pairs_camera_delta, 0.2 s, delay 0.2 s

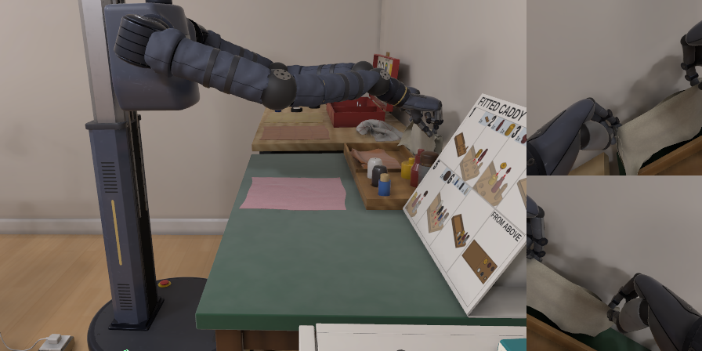R 472 -123 1303, 37 85 37, 93 -34 -16, 0, tips 13 39 123, 17 52 124, 7 45 63, -10 43 56, -22 42 51. L 480 -178 1477, 36 93 13, -93 33 18, 0, tips 15 -57 118, 24 -58 127, 5 -38 117, -10 -44 55, -22 -42 50. Base. Camera 1150, -3 -96 -29

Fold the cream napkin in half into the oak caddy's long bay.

R: position x=+0 y=-7 z=-3 rotation rx=+0.1 ry=+0.7 rz=+0.1 thumb thumb_x=+5 thumb_y=+26 thumb_z=-12 index index_x=+4 index_y=-24 index_z=-13 middle middle_x=+0 middle_y=+0 middle_z=+1 ring ring_x=+0 ring_y=+0 ring_z=+0 little little_x=+0 little_y=+0 little_z=+0 | L: position x=+1 y=-11 z=-2 rotation rx=-0.2 ry=+2.9 rz=+0.4 thumb thumb_x=+4 thumb_y=-16 thumb_z=-10 index index_x=-5 index_y=+24 index_z=-10 middle middle_x=+0 middle_y=+1 middle_z=-1 ring ring_x=+0 ring_y=+1 ring_z=+1 little little_x=+0 little_y=+0 little_z=+0 | base forward=+0 left=+0 turn_left=+0.0
